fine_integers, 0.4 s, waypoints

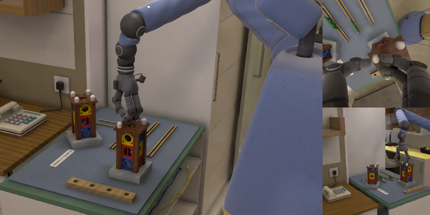R 693 -51 225, -4 4 -100, -94 33 5, 19, tips 0 -23 159, 15 19 161, -15 18 160. Base. Camera -287 1128 930, 53 -75 -39, -81 -58 4
69346,-5094,22498,18128,-25536,-831,1921,0,-2336,15878,1517,1885,16058,-1517,1784,16012,0,0,0

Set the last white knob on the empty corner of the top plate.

69353,-5100,22505,18129,-25539,-834,2871,0,-2589,15875,1517,2530,16052,-1517,2459,16010,1,9,5
